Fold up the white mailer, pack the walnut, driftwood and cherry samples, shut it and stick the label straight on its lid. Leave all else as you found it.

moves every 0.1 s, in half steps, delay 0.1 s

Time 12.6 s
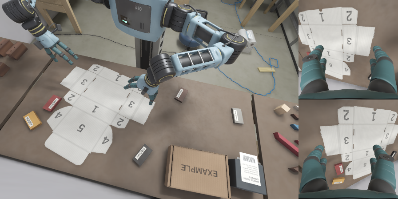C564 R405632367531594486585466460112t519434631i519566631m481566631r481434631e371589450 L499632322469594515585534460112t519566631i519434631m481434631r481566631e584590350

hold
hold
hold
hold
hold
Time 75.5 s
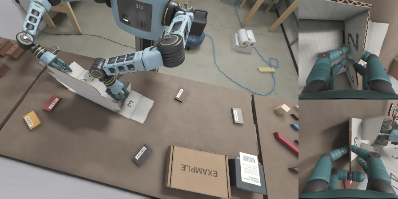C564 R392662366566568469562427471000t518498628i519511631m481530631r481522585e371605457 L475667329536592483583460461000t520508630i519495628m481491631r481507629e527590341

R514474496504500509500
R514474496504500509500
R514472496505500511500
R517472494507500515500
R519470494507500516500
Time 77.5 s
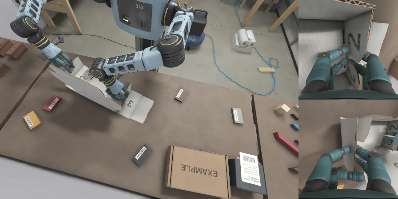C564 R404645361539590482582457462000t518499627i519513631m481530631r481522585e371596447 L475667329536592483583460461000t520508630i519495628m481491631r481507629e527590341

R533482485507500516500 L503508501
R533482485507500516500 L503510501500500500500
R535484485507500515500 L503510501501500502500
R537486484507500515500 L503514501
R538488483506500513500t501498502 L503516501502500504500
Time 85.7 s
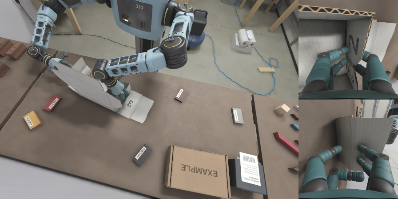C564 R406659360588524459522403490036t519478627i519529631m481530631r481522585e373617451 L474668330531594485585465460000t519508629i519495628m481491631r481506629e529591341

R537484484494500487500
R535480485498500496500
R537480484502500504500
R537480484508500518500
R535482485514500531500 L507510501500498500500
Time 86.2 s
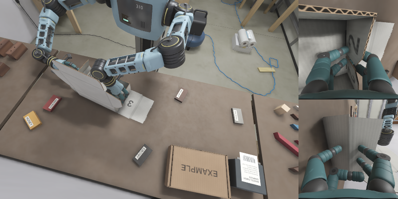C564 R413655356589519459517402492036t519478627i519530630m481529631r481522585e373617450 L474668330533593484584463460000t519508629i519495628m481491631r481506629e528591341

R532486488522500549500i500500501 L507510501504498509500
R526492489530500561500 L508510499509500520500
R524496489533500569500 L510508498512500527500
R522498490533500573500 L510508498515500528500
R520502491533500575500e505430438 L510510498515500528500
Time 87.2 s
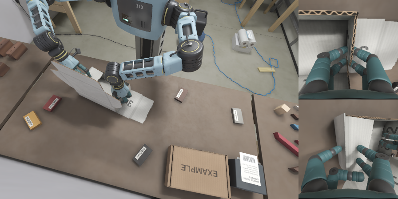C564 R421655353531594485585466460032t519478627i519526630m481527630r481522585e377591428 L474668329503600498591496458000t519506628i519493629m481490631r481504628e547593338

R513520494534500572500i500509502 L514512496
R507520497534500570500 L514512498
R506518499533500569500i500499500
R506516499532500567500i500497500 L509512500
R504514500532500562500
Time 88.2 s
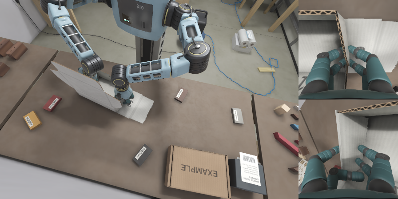C564 R420659353449583523575556465037t519478627i519530631m481527631r481522585e407584398 L477668328499600500591501457000t520505628i519492629m481490631r481504628e550594338

R476494515
R480492513i500497499
R485494511i500495498
Ri500491498
R494500507i500487498
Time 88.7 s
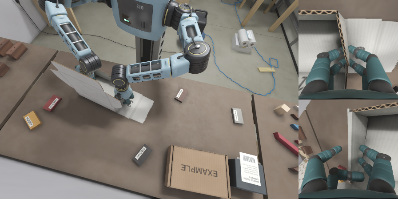C564 R417658354448582523574557465041t519478627i519535631m481534632r481522585e405583400 L477668328499600500591501457000t520505628i519492629m481490631r481504628e550594338

Ri500483497
hold
L499510503
Ri500498500
R496504506i500497501
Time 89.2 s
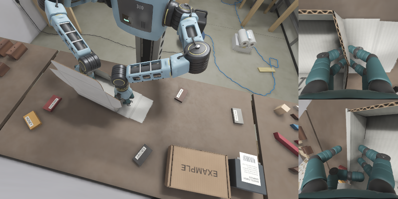C564 R417657354448582523574557465037t519478627i519531631m481532631r481522585e405583400 L477668328499600500591501457000t520505628i519492629m481490631r481504628e550594338

R496510506i500496501
R498514505i500493501
R500516504i500490499
R500518504i500487498
R498524505
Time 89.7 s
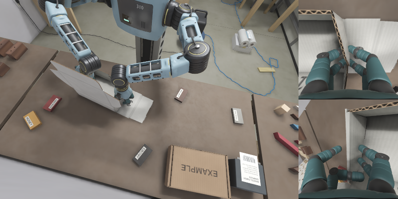C564 R417659354448582523574557465036t519478627i519529632m481531631r481522585e405584400 L477668328499600500590501457000t520505628i519492629m481490631r481504628e550594338

R496528506
R494530507i500504500
R492528508i500509501
Ri500514502
Ri500513501r500500503
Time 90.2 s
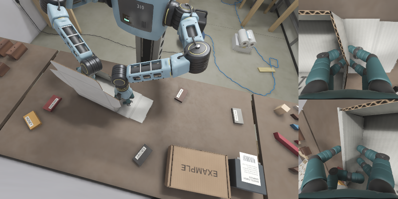C564 R417661354447582522574557465038t519478627i519532631m481530631r481521580e405585399 L477668328499600500591501458000t520505628i519492629m481489631r481504628e550594338

Ri500505501r500500507
Ri500496500r500500507
Ri500493500r500501506
R492520508 Lt500486492i500510496m500507498r500498499
R496512506505502496500i500496500 L499510503t500495498i500504499m500502499r500499500
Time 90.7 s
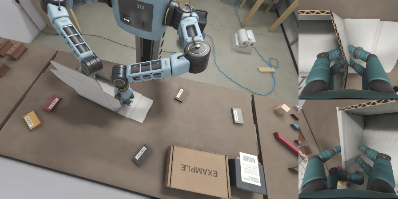C564 R417661354447582522574557465038t519478627i519532631m481530631r481520580e405585399 L477668328499600500591501457000t520505628i519492629m481489631r481504628e550594338

R500504504504502494500r500502505 L499508503t500501500i500499500m500499500r500501500
R503494503503502492500 L499506503t500503500i500497500m500496500r500502500
R507486501501500488500r500502505 L501500502t500505500i500495500m500494500r500504500
R509476500493500475500r500501506 L500474504502500504500t499520502i500481501m500481499r500521502e510482502
R510464502484500459500r500500503 L500444504502500510500t499522502i500480501m500480499r500522502
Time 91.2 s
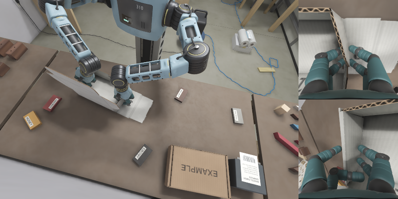C564 R418659354453586521578552464036t519478627i519530631m481530631r481522586e403584401 L477668328500600501591501458012t520513629i519485629m481482631r481511629e551593338

R509454505476500447500r500499499 L499422507504500514500t499516502i500485502m500487500r500518502
R507444506474500442500e420482577 L498414505506500513500t499507501i500493501m500495500
R506436504474500442500 L495410504508500514500r500505501
R506434504476500445500 L497414503508500512500
R504450505483500462500r500500499 L499438503504500509500
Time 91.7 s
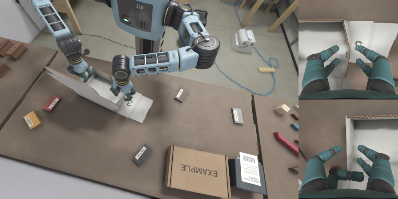C564 R420648354491599504590510458036t519478627i519530631m481530631r481521585e387580417 L476650329489599505590512458043t519529631i519470631m481470631r481529631e557587340

R504472505490500478500 L502468504502500505500
L501490502t500501500
R501500502499500498500
hold
hold
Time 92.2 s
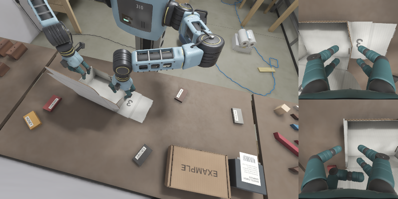C564 R421645354500600500591500458036t519478627i519530631m481530631r481521585e384580421 L476646329487599506590514458044t519530631i519470631m481470631r481530631e558586340

R501500502
hold
L499498503
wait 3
R502502505t500492504r500488524
R504504509r500451546 L501500502
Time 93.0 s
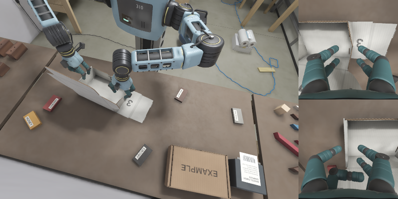C564 R421645354500600500591500458036t519478627i519530631m481530631r481521585e384580421 L476646329487599506590514458044t519530631i519470631m481470631r481530631e558586340

R504504509r500457540
Rr500459525
Rr500478508
R501500502
hold
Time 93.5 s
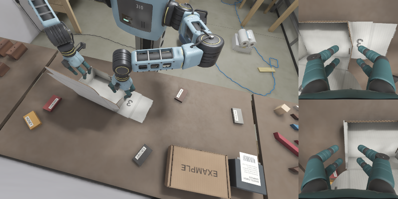C564 R421645355500600500591500458044t519470631i519530631m481530631r481473631e384581421 L476646329487599506590514458044t519530631i519470631m481470631r481530631e558586340

hold
hold
Rr500499500
R499500503
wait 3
Lr500493500
Lr500489500
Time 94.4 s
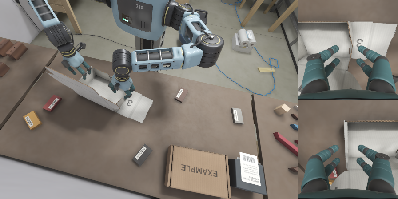C564 R421646355500600500591500458044t519470631i519530631m481530631r481470631e383581421 L476646329487599506590514458044t519530631i519470631m481470631r481529631e558586340

Lr500483496
Lr500483495
Lr500484494
Lr500485493
Lr500485492
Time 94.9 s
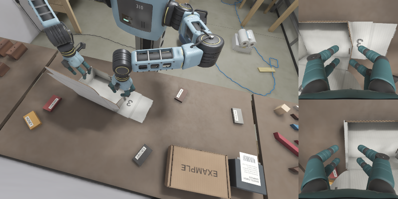C564 R421646355500600500591500458044t519470631i519530631m481530631r481470631e383581421 L476646329487599506590514458044t519530631i519470631m481470631r481506625e558586340

Lr500486491
Lr500487490
Lr500487490
Lr500488489
Lr500490489
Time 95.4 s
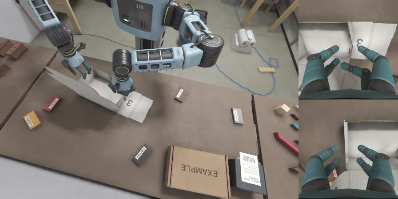C564 R421646355500600500591500458044t519470631i519530631m481530631r481470631e383581421 L476646329487599506590514458044t519530631i519470631m481470631r481486612e558586340

Lr500493491
Lr500496492
R499512503t500505500i500494500m500494500r500505500 L513500494502500504500r500497493
R497538499 L538502481506500513500r500498494
R495562498t500505500i500494500m500494500r500505500 L559504469509500520500r500499494
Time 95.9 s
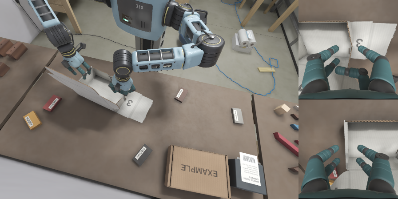C564 R421648355500600500591500458037t519473631i519527632m481526631r481473631e383582421 L477646328485599507589517458044t519530631i519470631m481470631r481479600e561587341

R493574494t500505500i500494500m500494500r500505500 L573506463511500526500r500499494
R493576494500498500500t500505500i500494500m500494500r500505500 L574508460511498526500r500500494
R491578495t500505500i500494500m500494500r500505500 L576508459511498526500r500500494
R493564499t500505500i500494500m500494500r500505500 L571506462511500524500r500500494
R496538500t500505500i500494500m500494500r500505500 L565506464510500522500r500500494
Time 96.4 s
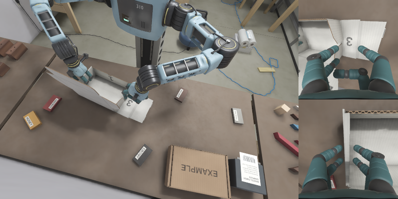C564 R419664353500600500591500459022t519481631i519518631m481518631r481480631e383589418 L493647320466593515584537461044t519530631i519470631m481470631r481478591e579594347

Rt500505500i500494500m500494500r500505500 L559506469509500520500r500501494
Rt500505500i500494500m500494500r500505500 L555504471509498520500
R499500503498500496500t500505500i500494500m500494500r500505500 L555508471509498520500
R499498503497500493500t500505500i500494500m500494500r500505500 L557512470510500522500
R497498503492500482500t500501500i500494500m500496500r500505500 L548522474510500522500
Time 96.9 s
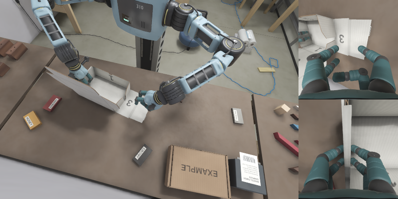C564 R419666353501600499591498459008t519487632i519511632m481511632r481486631e383590419 L505649313452585521577553465044t519530631i519470631m481470631r481479585e588598352

R495500504485500467500t500502499i500497499m500497499r500502499 L534536483512500521500
R494500505478500455500t500505497i500493496m500493496r500507497 L518546492511500519500
R492500506475500450500t500507497i500491495m500491495r500509496 L506550499508500518500
R492500506475500448500r500508497 L501548502507500516500
R492500506476500447500t500505499i500490496m500490496 L499548503507500515500
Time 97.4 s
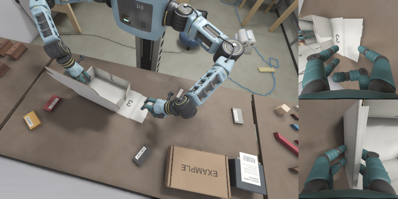C564 R419666353531594486586466462005t519489630i519511632m481510632r481489630e375597431 L509658310440575527568566469044t519530631i519470631m481470631r481479585e590602354

R494498505480500456500r500506498 L501540502506498513500
R495498502t500504499i500489495
R496498502492500488500 L501510502
hold
R501498502
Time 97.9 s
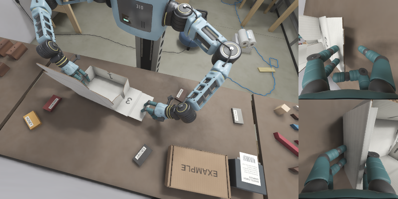C564 R418666353549585478577447466006t519490630i519512632m481511632r481489630e373601438 L509663310435571529564571471044t519530631i519470631m481470631r481479585e589605354

hold
hold
hold
L499496503
hold
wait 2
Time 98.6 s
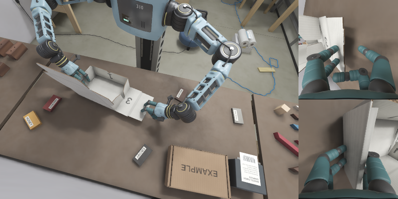C564 R418666353549585478577447466006t519490630i519512632m481511632r481489630e373601438 L509663310435571529565571471044t519530631i519470631m481470631r481479585e589604354

R501498502502500505500 L476492515511502524500
R503498501507500515500 L455486527520500544500
R507500501520500539500e519458445 L455480527520500544500
R513504499532500567500 L470478516513500529500
R512504497539500588500 L483478510507500516500
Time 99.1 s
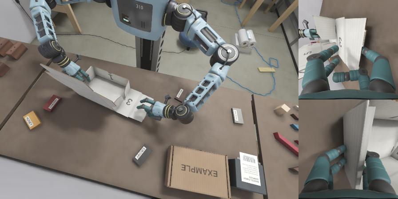C564 R419666354531594487586466462005t519490631i519511632m481510632r481489630e376596431 L502660314423553535548585478044t519530631i519470631m481470631r481479585e588608353

R511508495541500596500t500503499i500488494m500489494r500505498 L486476508506500513500
R509510496542500599500 L484462509507500515500e499492498
R507512497541502596500i500490496m500492497r500507498 L479446512508500518500
R505510498532502576500 L469430514512500527500
R502506499521500552500t500507497i500494498m500496499 L459422521515500535500r500500499
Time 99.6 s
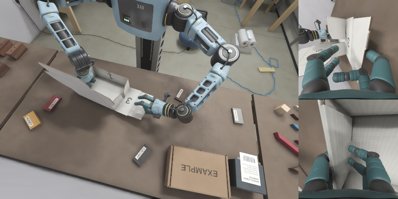C564 R420667353465593516584538462005t519485632i519507629m481506629r481484632e398587403 L498651316417540538537592483045t519532631i519470631m481470631r481479585e589607353

R499504503512500527500 L446420526520500544500
R497504503i500495499r500511496 L437426530521500547500
L428440534521500547500
L419458540520500544500
L416480542516498537500
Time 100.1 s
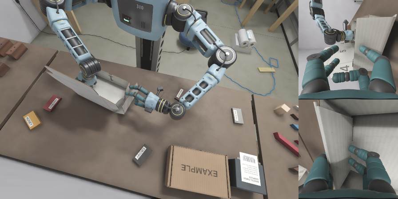C564 R420667353456588520580548464006t519485632i519507629m481507629r481485632e403588399 L484636322409506542505600497045t519532631i519470631m481470631r481479584e586611352

L419496538513498529500
L442502528510498517500
Rt500509497i500495500m500496500r500512495 L470502516
hold
hold
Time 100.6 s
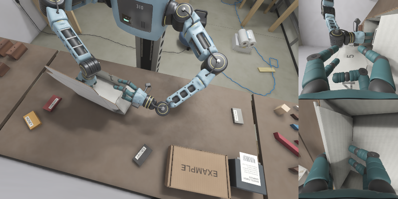C564 R420667353456588520580548464006t519485632i519507629m481507629r481485632e403588399 L473635327409491541492600504043t519530631i519470631m481470631r481479584e581616350

hold
hold
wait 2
Ri500496500m500497500r500513495 L498502501
hold
hold
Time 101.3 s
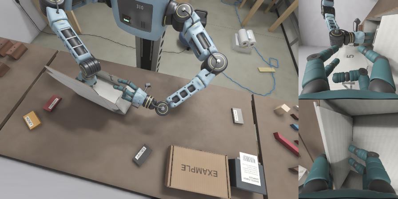C564 R420667353456588520580548464006t519485632i519507630m481507630r481485632e403588399 L473635327409491541492600504043t519530631i519470631m481470631r481479584e581616350

hold
L526490490497500497500
L556484477494500492500
L581482466493500485500
L590486462492500482500
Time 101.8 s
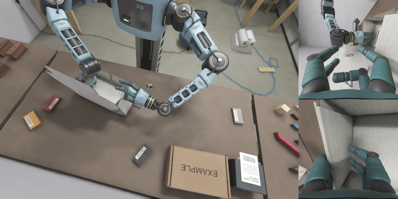C564 R420667353456588520580548464006t519485632i519507630m481507630r481485632e403588399 L479634324409495541495600502043t519530631i519470631m481470631r481479584e585613351

L595500458490502478500
L597516457488502473500
L588540461487500471500
L571562468486500469500
L547582479486500469500
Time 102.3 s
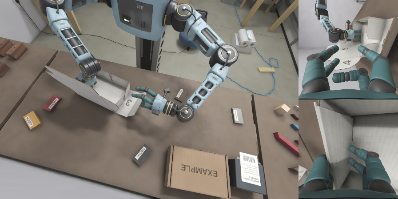C564 R420667353456588520580548464006t519485632i519507630m481507630r481485632e403588399 L499638315410515540513599494044t519530631i519470631m481470631r481479584e590609355

L526588490488500473500e490502491
L510566498491502480500
hold
L501510502
hold
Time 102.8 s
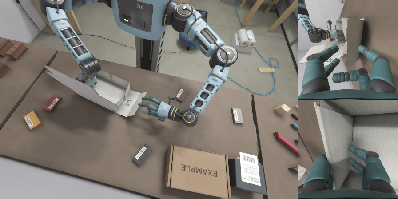C564 R420667353456588520580548464006t519485632i519507630m481507630r481485632e403588399 L504652313413531539528595487044t519530631i519470631m481470631r481479584e588609353

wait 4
L498498501
hold
hold
hold
L507516501493498484500
L513536501484498470500
